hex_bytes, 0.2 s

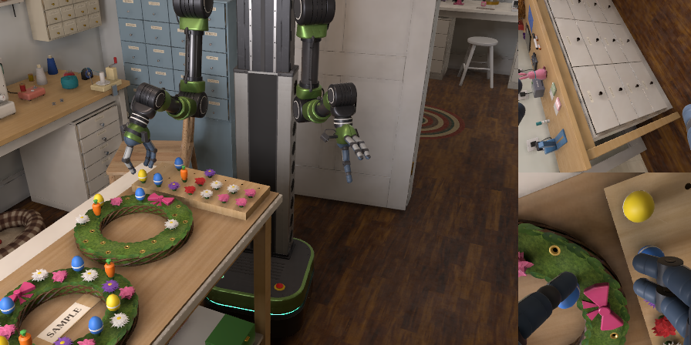R -396 801 1552, 0 100 0, 62 0 78, 46, tips 0 -32 145, 12 31 147, -12 31 147. L 294 747 1436, 21 56 -80, -14 83 55, 126, tips 0 75 145, 12 -74 147, -12 -74 147. Base. Camera 1795, 0 47 88, 100 0 0

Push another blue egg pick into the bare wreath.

833A3080D800800800A25800800800800800800800800800800800800800800800000800800800800800800800800800800800800
